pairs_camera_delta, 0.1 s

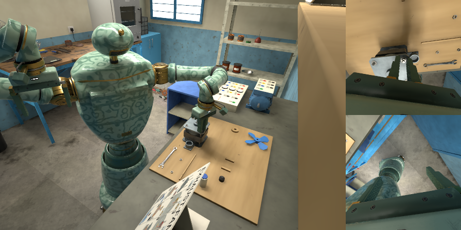R -402 -25 582, -3 83 56, -86 26 -44, 110. L 133 63 835, -3 83 56, -77 33 -54, 17. Base. Camera 633, 3 -83 -56

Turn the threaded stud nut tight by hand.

R: position x=+0 y=+0 z=+0 | L: position x=+0 y=-1 z=+0 rotation rx=+0.6 ry=-23.9 rz=-16.4 | base forward=+0 left=+0 turn_left=+0.0
